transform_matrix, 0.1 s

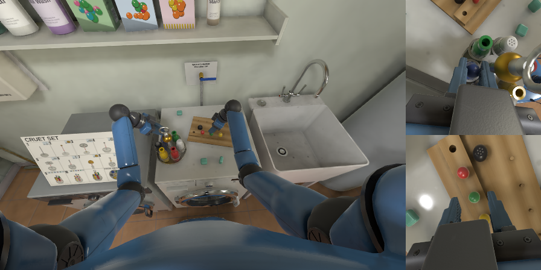R 636 -110 96, 20 35 -91, 87 -49 0, 47. L 578 165 178, 16 -56 -81, -96 -27 0, 23. Base. Camera 102 -6 813, 56 -5 -83, -8 -100 0
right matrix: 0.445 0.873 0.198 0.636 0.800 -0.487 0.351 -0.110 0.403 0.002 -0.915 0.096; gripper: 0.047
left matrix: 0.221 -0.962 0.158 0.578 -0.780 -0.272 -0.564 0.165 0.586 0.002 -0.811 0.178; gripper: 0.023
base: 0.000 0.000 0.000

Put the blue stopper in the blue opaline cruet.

right matrix: 0.445 0.873 0.198 0.635 0.800 -0.487 0.352 -0.110 0.404 0.002 -0.915 0.096
left matrix: 0.224 -0.962 0.158 0.578 -0.780 -0.274 -0.562 0.165 0.584 0.003 -0.812 0.178; gripper: 0.034
